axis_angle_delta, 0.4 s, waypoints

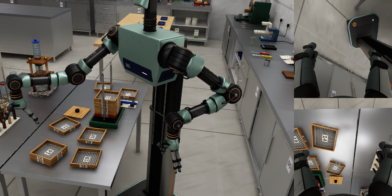R 616 -388 242, 0 0 -100, 67 -74 0, 126, tips 0 -91 134, 12 90 136, -12 90 136. L 126 281 162, 0 0 -100, -27 -96 0, 126, tips 0 75 145, 12 -74 147, -12 -74 147. Base. Camera 983 1031 1085, -60 -66 -45, -76 65 4

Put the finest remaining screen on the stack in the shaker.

right position: -1.0 0.6 -1.2; rotation: -0.02 -0.06 -1.00 1.3; thumb: 0.0 0.0 0.0; index: 0.0 0.0 0.0; middle: 0.0 0.0 0.0
left position: -0.2 0.0 0.0; rotation: 0.07 -1.00 0.05 0.1
